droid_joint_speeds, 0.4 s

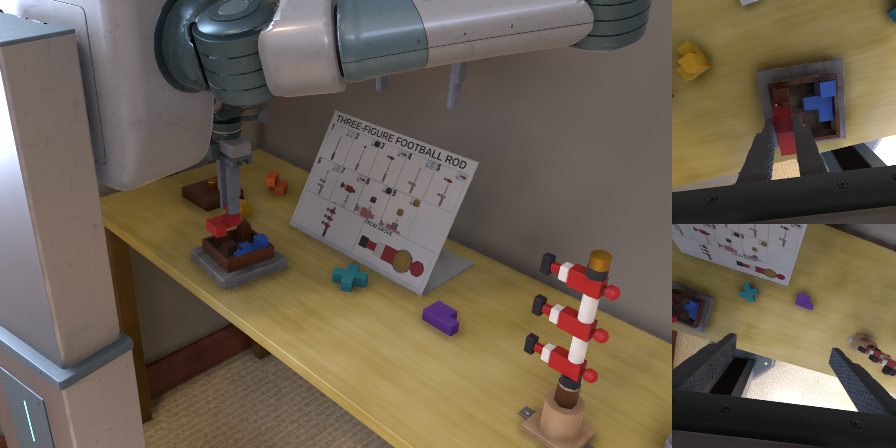R joints 108 58 -88 130 -72 97 -107, 444 -276 468, 0 0 -100, 0 -100 0, 128. L joints 68 38 -103 128 59 -81 78, 407 147 127, 0 0 -100, -28 -96 0, 23. Torso joints 843. Base. Camera -529 -828 813, 71 52 -48, 60 -80 3

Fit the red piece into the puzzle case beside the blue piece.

[0.00, 0.00, 0.00, 0.00, 0.00, 0.00, 0.00, 0.00, -0.02, -0.01, -0.01, -0.02, -0.02, 0.01, 0.00, 0.90, 0.000, 0.000, 0.000, 0.000]
